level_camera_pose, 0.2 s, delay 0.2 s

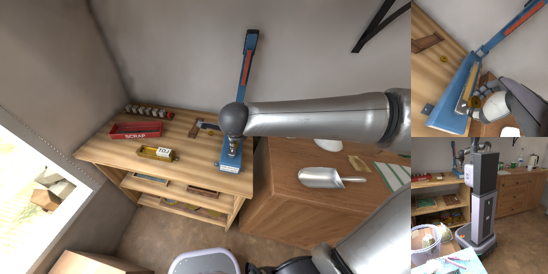R 100 355 314, 0 100 0, 52 0 85, 22, tips 13 21 105, 20 56 105, 5 56 105, -8 36 47. Base. Head -7 46. Camera 1282, 0 72 70, 100 0 0
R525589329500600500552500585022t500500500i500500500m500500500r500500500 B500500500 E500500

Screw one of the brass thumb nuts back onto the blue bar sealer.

R525589329500600500552500585007t500508499i499496499m500496499 E499500
